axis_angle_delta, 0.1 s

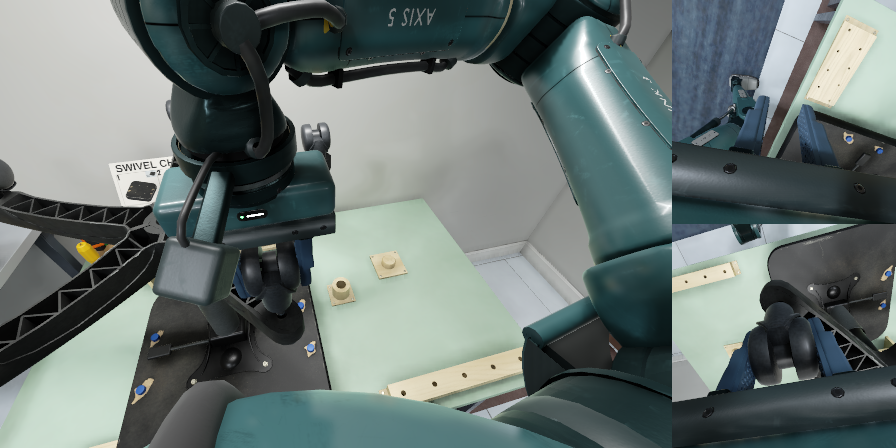R 277 -37 541, 4 -1 -100, 15 99 0, 47. L 198 473 336, 0 0 -100, 100 0 0, 30. Base. Head -22 44. Camera 106 -31 765, 67 -28 -69, -38 -92 0

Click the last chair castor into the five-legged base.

right position: 0.1 0.0 -0.9; rotation: 0.00 -0.96 0.28 0.1; gripper: 3.8
left position: 0.0 0.0 0.0
base: 0.0 0.0 0.0
head: 0.1 0.1
